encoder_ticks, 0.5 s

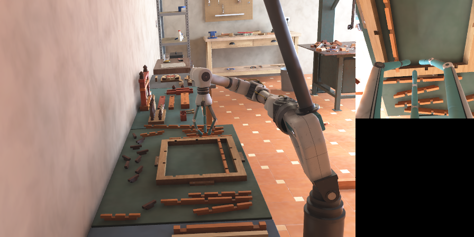R joints 108 85 -67 108 -82 110 -121, 470 -412 76, 0 3 -100, 83 -56 -2, 30, tips 0 -21 199, 19 10 199, -19 11 199. Torso joints 125. Base. Camera 549 1380 710, 3 -96 -29, -100 -1 -6
3276,3014,1287,3278,1117,3304,672,30,0,-21,199,19,10,199,-19,11,199,125,0,0,2048

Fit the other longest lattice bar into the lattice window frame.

3266,3010,1299,3058,1012,3314,718,30,0,-21,199,18,10,199,-19,11,199,125,0,0,2048
